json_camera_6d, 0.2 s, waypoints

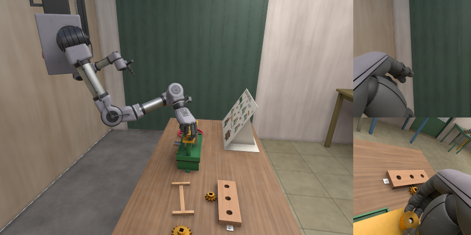R 61 88 1013, 2 93 37, 52 31 -80, 20, tips 9 28 124, 22 62 125, 5 63 125, -12 42 56, -28 40 51. L -375 -390 1732, 34 36 87, 49 72 -49, 96, tips 15 12 123, 26 -105 124, 5 -106 125, -16 -106 122, -40 -102 103. Base. Camera 1429, 0 -93 -36
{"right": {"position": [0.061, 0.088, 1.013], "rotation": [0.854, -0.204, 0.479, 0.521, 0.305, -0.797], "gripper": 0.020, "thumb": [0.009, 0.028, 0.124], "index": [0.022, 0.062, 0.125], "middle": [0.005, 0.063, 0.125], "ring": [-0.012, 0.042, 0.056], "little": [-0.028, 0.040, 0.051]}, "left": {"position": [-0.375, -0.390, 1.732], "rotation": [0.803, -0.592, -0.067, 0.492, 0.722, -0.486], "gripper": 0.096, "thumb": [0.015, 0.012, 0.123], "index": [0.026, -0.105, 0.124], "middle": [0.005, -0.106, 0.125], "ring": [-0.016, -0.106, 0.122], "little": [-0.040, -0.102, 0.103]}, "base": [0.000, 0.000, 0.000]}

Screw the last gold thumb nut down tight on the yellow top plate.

{"right": {"position": [0.060, 0.089, 1.014], "rotation": [0.861, -0.198, 0.468, 0.508, 0.309, -0.804], "gripper": 0.021, "thumb": [0.010, 0.027, 0.124], "index": [0.022, 0.063, 0.125], "middle": [0.005, 0.063, 0.125], "ring": [-0.012, 0.042, 0.056], "little": [-0.027, 0.040, 0.051]}, "left": {"position": [-0.376, -0.390, 1.732], "rotation": [0.803, -0.592, -0.067, 0.492, 0.722, -0.486], "gripper": 0.096, "thumb": [0.015, 0.012, 0.123], "index": [0.026, -0.105, 0.124], "middle": [0.005, -0.106, 0.125], "ring": [-0.016, -0.106, 0.122], "little": [-0.040, -0.102, 0.103]}, "base": [0.000, 0.000, 0.000]}
